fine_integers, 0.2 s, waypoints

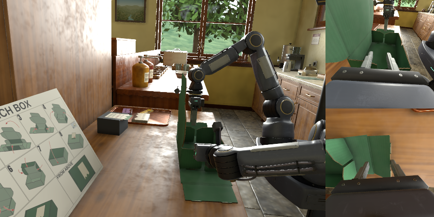R 468 -173 62, 0 12 -99, 0 -99 -12, 64. L 464 162 79, 13 -96 -24, -99 -13 -4, 40. Base. Camera 603 945 419, 1 -97 -26, -100 -3 5
46794,-17348,6173,-30194,30,43,6364,46370,16179,7853,14771,-13346,11992,4005,0,0,0

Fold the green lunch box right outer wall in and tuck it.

46819,-15834,6401,-28853,-21,70,6209,46353,16204,7037,14781,-13323,12021,4135,8,2,1
